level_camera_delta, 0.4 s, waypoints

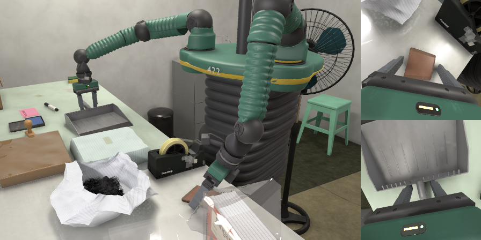R -451 539 1444, 1 100 0, -81 1 -59, 55. L 62 553 775, -40 89 23, 50 0 87, 107. Base. Camera 572, 0 38 92, 100 1 0

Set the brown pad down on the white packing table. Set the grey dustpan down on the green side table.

R500426507492500508499 L527420484500500500500 B500500500
